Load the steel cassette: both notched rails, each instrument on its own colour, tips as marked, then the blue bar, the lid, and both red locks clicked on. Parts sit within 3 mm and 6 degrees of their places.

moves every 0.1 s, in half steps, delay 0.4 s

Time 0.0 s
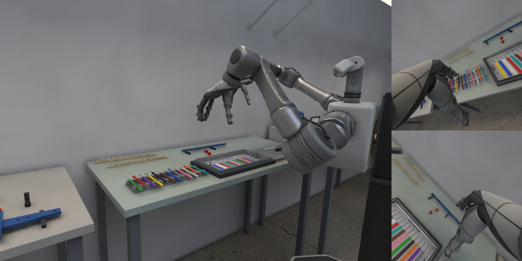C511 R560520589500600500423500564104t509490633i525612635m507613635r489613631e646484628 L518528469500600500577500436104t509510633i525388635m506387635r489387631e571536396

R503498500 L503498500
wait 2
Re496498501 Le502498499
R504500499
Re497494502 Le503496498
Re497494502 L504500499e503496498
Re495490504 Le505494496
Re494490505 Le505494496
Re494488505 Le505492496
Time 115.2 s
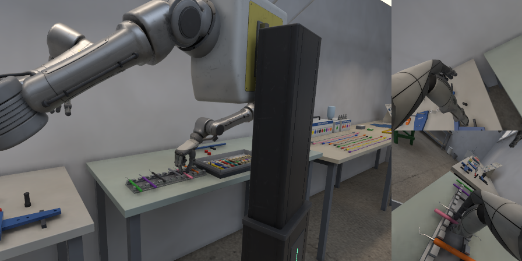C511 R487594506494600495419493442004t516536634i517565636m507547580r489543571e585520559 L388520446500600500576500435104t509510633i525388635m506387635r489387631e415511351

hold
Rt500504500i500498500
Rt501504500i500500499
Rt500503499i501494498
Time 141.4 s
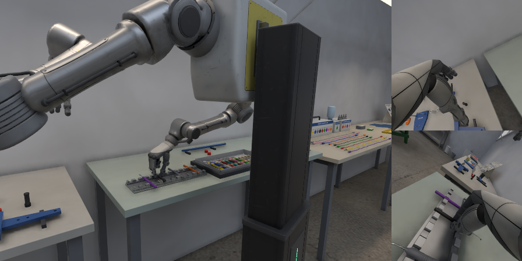C511 R459593496494600495418492444000t517541634i517563636m507547573r489544565e557528555 L388520445500600500576500435104t509510633i525388635m506387635r489387631e415510351

R597494556
R601498558
R600500559499500498500
R599502557
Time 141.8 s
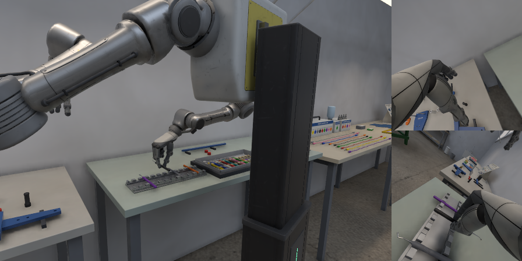C511 R464582499494600496418492444000t517540634i517562636m507548571r489545564e562522560 L387520445500600500576500435104t509510633i525388635m506387635r489387631e415510351

R599500557
R599500557
R599500557
R599500557499500498500
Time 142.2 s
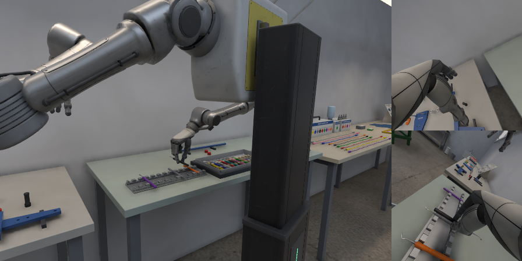C511 R484582511494600495418492444000t517540634i517562636m507548571r489545564e583510566 L388519446500600500576500435104t509510633i525388635m506387635r489387631e415510351

R599500557
R597500558
R596500557
R596500554499500498500
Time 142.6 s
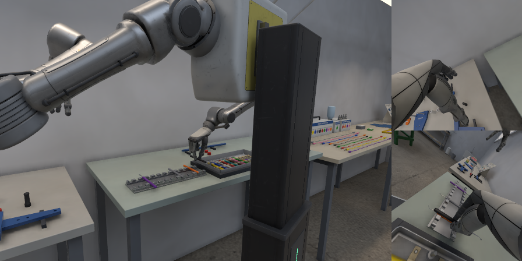C511 R504582524494600495418492444000t517540634i517562636m507548571r489545564e599493569 L388520446500600500576500435104t509510633i525388635m506387635r489387631e415510351

R592500552
R586498552e461416521
R588498553500500497500
R596500551e499462498
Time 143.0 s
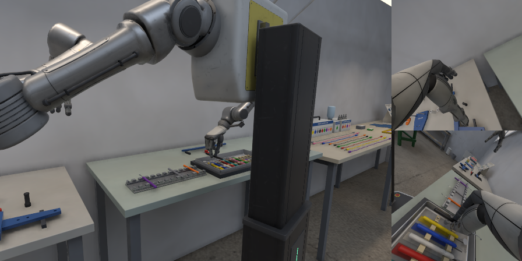C511 R524582536494600494418492444000t517540634i517562636m507548571r489545564e607473570 L388519446500600500576500435104t509510633i525388635m506387635r489387631e415510351

R599500554499500498500e517478489
R601502553e534488481
R584516546e529510485
R563534534e512530496
